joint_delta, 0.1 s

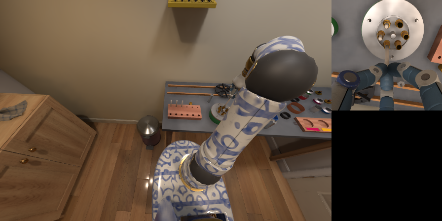R joints 33 17 -4 96 1 67 -103, 422 -264 185, 0 0 -100, 41 91 0, 0, tips 0 -7 147, 8 5 147, -7 4 148. Torso joints 537. Base. Camera 11 147 672, 56 -3 -83, -5 -100 0

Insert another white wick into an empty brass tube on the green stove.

R500500500500500500500499t500505498i496497498m505497497 B500500500
